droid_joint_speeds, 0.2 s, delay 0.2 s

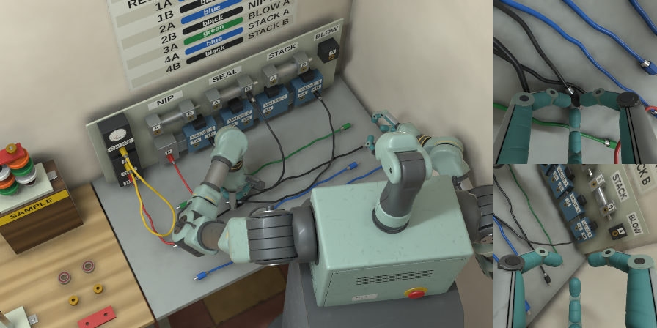R joints 1 23 -10 121 62 -62 62, 494 -135 190, 70 57 -43, 71 -59 38, 42, tips 0 -29 132, 25 15 132, -25 14 133. L joints 25 29 -34 88 93 -135 73, 406 270 14, -23 2 -97, -97 11 23, 17, tips 0 17 132, 13 -8 132, -14 -9 132. Torso joints 510. Base. Camera -505 324 1761, 51 -5 -86, -11 -99 -1

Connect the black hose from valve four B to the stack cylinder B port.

[0.00, 0.00, 0.00, 0.00, 0.00, 0.00, 0.00, 0.70, 0.000, 0.000, 0.000, 0.000, 0.000, 0.000, 0.000, 0.000, 0.000, 0.01, -0.02, 0.01, -0.04, -0.04, 0.03, -0.04, 0.84, 0.000, 0.007, 0.001, 0.007, -0.002, 0.001, 0.000, 0.000, 0.000, 0.000, 0.000, 0.000, 0.00]
